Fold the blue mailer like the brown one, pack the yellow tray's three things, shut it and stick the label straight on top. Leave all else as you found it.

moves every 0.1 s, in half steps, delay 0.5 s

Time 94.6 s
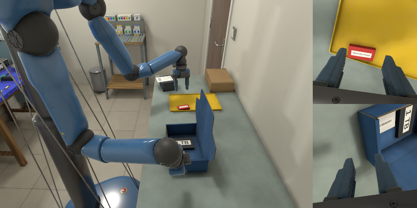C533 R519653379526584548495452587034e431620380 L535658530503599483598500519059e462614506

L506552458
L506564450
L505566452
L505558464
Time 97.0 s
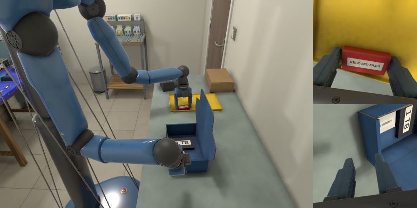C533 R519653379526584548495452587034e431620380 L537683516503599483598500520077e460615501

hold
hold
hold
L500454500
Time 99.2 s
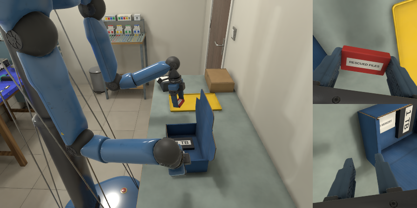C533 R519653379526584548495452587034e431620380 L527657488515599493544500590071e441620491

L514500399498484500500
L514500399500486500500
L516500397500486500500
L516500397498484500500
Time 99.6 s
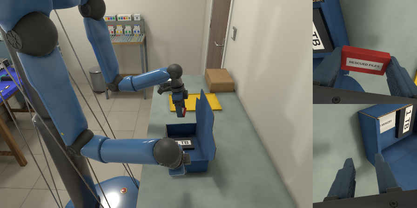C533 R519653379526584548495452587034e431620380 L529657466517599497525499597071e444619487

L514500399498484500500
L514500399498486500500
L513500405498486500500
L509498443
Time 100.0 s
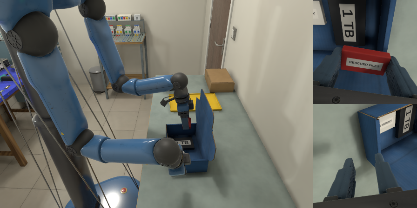C533 R519653379526584548495452587034e431620380 L532657443517599499513499599071e453617480

L503498482500498500500
hold
hold
hold
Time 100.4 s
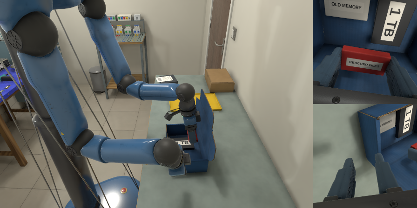C533 R519653379526584548495452587034e431620380 L536658421517599501501499600071e462612468

hold
L500542500
L500582500
L498596502
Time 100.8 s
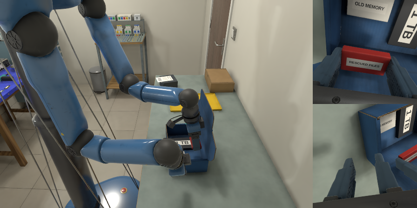C533 R519653379526584548495452587034e431620380 L537657413517599501497499600071e465609463

L500586502
L500566502
L500542502
L498522500
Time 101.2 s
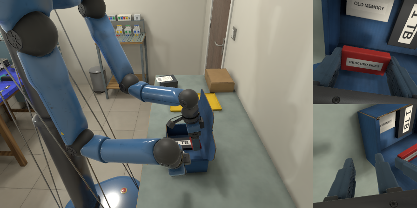C533 R519653379526584548495452587034e431620380 L537661413517599501497499600071e465609463

hold
hold
hold
L500498500500500500511
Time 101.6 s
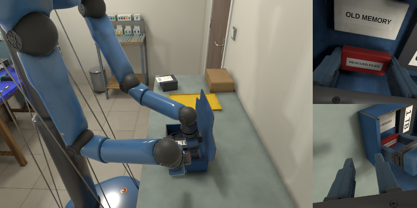C533 R519653379526584548495452587034e431620380 L537679414517599501498499600071e466608463

hold
hold
hold
hold
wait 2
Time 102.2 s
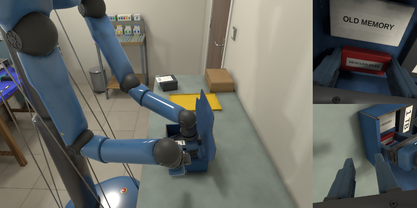C533 R519653379526584548495452587034e431620380 L537682414517599501498499600071e466608462

hold
L500492500
R507500497498496498500 L500454500
R513500492497492495500 L500412502
R516498490497490493500 L497396508498498502500
R516498490497490493500 L495398519497498504500
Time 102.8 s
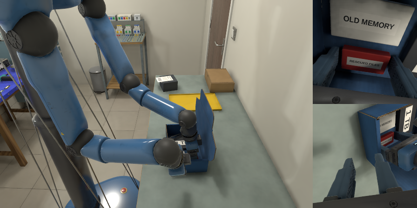C533 R519653379526584548495452587034e431620380 L537682413517599501498499600082e466608462

R516500490497490493500 L491414545495494507500
R516500490497490495500 L487434573490490511500
R516500490497490495500 L484448589488490514500
R518498491497490493500 L483454595486490514500
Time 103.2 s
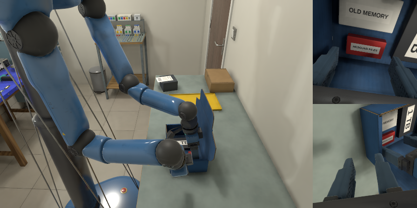C533 R521653378526584548491453588034e432620379 L537669414517598501497500600082e465609463

R515498492497490493500 L485458597483488505500
R515498492495490493500 L487458595478488497500
R516498490495490493500 L487456595477490492500
R514500490497490495500 L488456593478490488500
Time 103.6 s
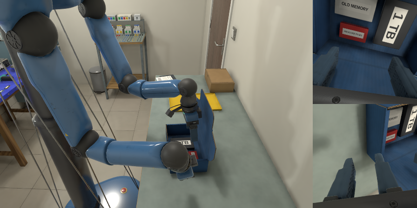C533 R524653375526584548482455588034e436619377 L534652425512599495492506600082e463612469

R514500490497490495500 L490456594478492484500
R516500490497490493500 L494454592478492484500
R516500490497492493500 L503454587476490488500
R516500490497490495500 L510456576469490491500
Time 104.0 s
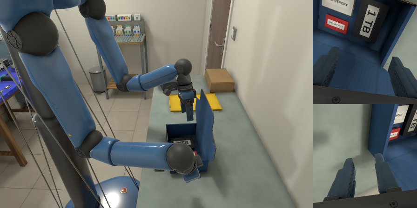C533 R528653373527584548473459587034e440618376 L531642446511598481484521597082e457616480

R518500491497490495500 L519462558464490496500
R518500491497490493500 L529470537463492502500
R516500490497490493500 L535474520460496510500
R516500490497490495500 L539478508455498515500
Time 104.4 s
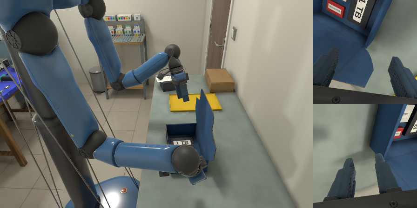C533 R531653371527584548464462585034e443617374 L529632466523591465481539590082e447619489

R516500490497490495500 L541480496452500523500
R518498491497490493500 L542482488451502529500
R516498490497490493500 L543484482452502535500
R516500490495490493500 L544486478455502542500
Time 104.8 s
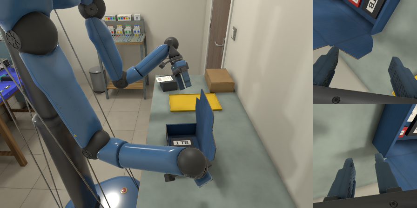C533 R535653369526584548456466583034e447616372 L534624477527578443476562574082e449618495

R516500488495492493500 L540486478458502546500
R516500490497492495500 L536488477462500549500
R516500490497490495500 L532492479470498552500
R516498490497490493500 L529494482475496557500
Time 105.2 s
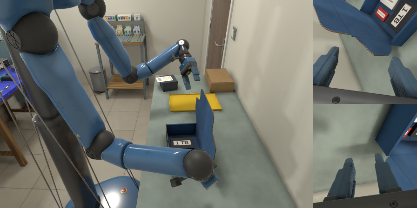C533 R539653367526584548448470580034e450615371 L543620476514556418463579548082e462614501

R514498490497490493500 L524494486483494560500
R516498490497490493500 L520496489489494561500
R516498490497490493500 L516496490493494560500
R514500490497490495500 L516496490493492560500
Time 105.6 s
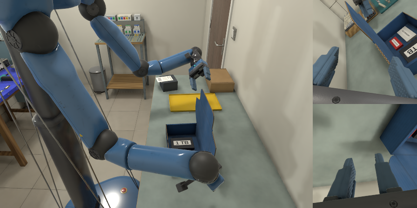C533 R543653365526584548442475577034e454613369 L552617471498530405435572524082e476607505

R516500488497490495500 L524496488487488557500
R514500490497490495500 L533494485482486548500
R509498495 L522496489488490528500
hold
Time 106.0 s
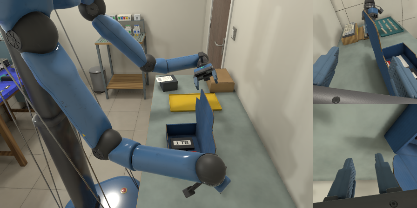C533 R546653363527584548434479573034e457611367 L557616468491514401408538514082e485601506

R498500500500500498500
hold
hold
L500500500500500500500
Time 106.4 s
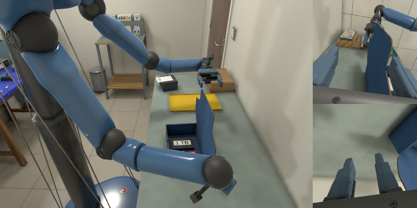C533 R549653361526584548429483568034e461609366 L563615466496501400400501504082e489597506

hold
B496498502
B486493508
B475486515
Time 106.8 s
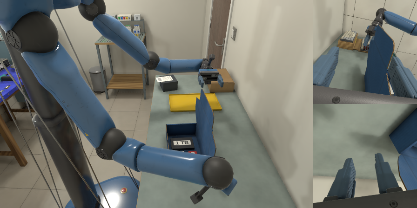C533 R549653361527584548428484568034e461609365 L563615465497501400400499503082e489597505

L488492498 B469482518
B471484516
B482490510
R504502501
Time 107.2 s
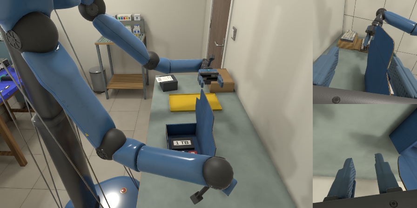C533 R549654361526584548428484567034e461609365 L563616466497500400400499503082e489597505

hold
hold
hold
hold
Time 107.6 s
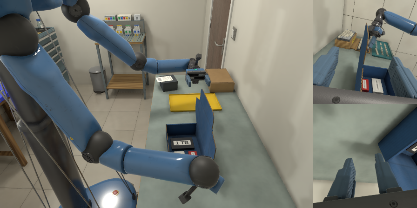C533 R538653362524583550425484564034e452609362 L546614467502501400400500498082e473597504

hold
hold
hold
hold
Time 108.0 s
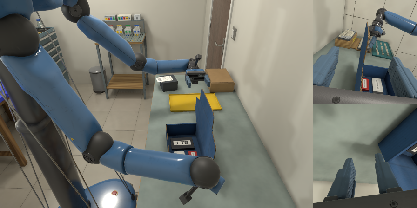C533 R541654363523584549425483564034e451609362 L549616468503500400400499497082e471597503

hold
R515468521499476494540 L506504503500500500497
R522430538500452488540 L500500502
R526416544498444486540 L498498502500500500500
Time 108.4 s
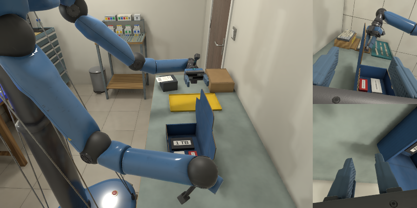C533 R538653362524583550425484564034e451609362 L546614467502501400400500498082e472597504

R524418544498444486538 L500500502
R528420545500444486500 L504502503498502500500
R526428540500448488500 L505504505
R516456525499468494500
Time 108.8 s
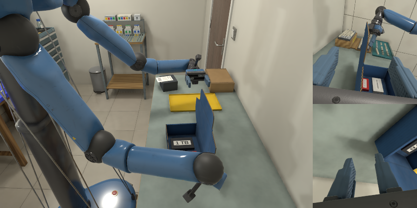C533 R542649365520583552417487554035e453608362 L548616468502501400400499498082e472597504

R505484509
hold
R496498497500500498500
hold
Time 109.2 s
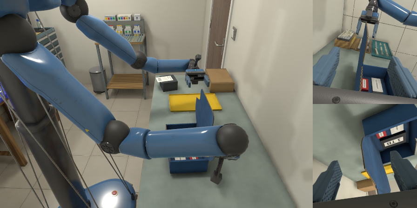C533 R547631375506582557401497515080e466599362 L548616468502500400400499498079e473595504

hold
R502526516500500500460 L500500464500500502460
R503552535500500500460 L497498427500498502460
R500560542500500502460 L494496410500498500460
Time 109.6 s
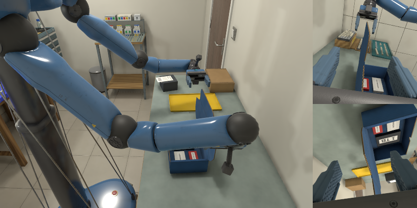C533 R549627377502582557400499505080e471595363 L549616469502500400400499498079e474595505

R498552538 L494494418500500500460
R497532522 L495498451500500500460
R497510508500498500460 L498500484500498500460
R500500500500498498460
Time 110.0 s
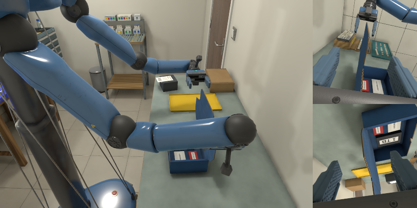C533 R549631379502582557400499505080e471595363 L548616463502500400400498498077e473596503

R500498500500500498460
L500498502
R500498500
hold
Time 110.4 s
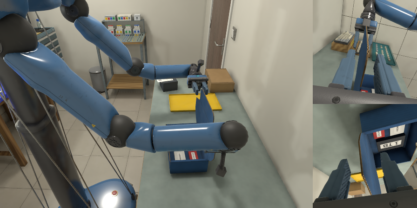C533 R548640386501582557400498505043e469598367 L548616449502500400400498498025e469601495

hold
R500498500500500500500
hold
hold
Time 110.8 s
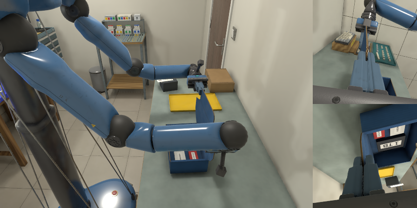C533 R548640386502582557400499504003e469598367 L548616449503500400400498497002e468601495

R498500500
hold
R498498500
R496498499 L498498502
hold
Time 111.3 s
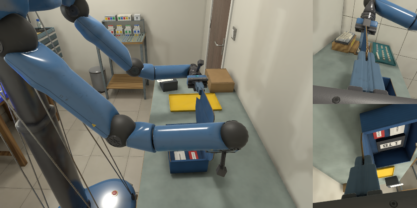C533 R548640386501582557400499504002e469597367 L548616449503500400400498497002e468601495

L500498502500500500500
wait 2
L488500502500500472500
L477500503501500443500
L473504502500500435500
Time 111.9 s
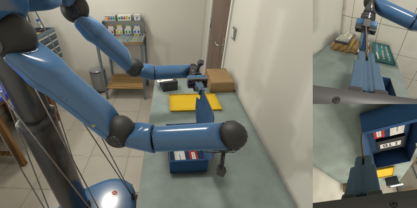C533 R548640386502582557400499505002e469598367 L548616449503500400400498497002e468602495

L474506500500500433500
L476510500500498431500
L478512501500500433500
L480516501502500434500
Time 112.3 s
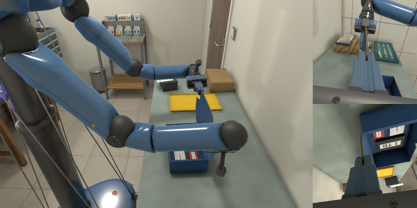C533 R548640386502582557400499504002e469598367 L546616449502500400401513498002e468602495

L482518501502500432500
L486520502500500433500
L488522500500500433500
L490522500502498434500
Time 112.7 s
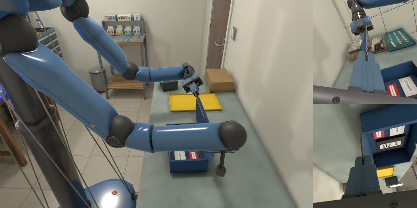C533 R548640386502582557400500504002e469598367 L541618449503500400419558498002e462606494

L492524501502498432500
L498526502502500432500
L500526500502500434500
L504524501500498433500
